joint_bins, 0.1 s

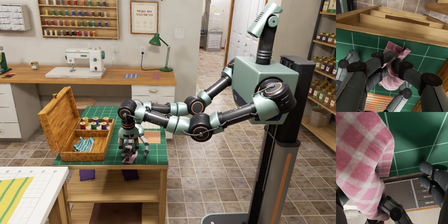R joints 47 -15 50 27 -90 -160, 631 44 882, 0 61 -79, -99 12 9, 79, tips 0 -47 145, 12 49 146, -12 49 147. L joints 55 -13 51 2 -105 -163, 653 77 918, 0 -17 -99, 99 10 -2, 0, tips 0 7 146, 12 -4 148, -12 -4 146. Torso joints 699. Base. Camera 570 1143 1582, -8 -92 -40, -100 7 3

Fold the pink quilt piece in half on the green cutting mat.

130 128 125 127 128 129 134 128 127 128 128 125 128 128 125 128 128 128 128 128 128 128 0 128 128 128 128 128 128 128 128 128 128 128 128 128
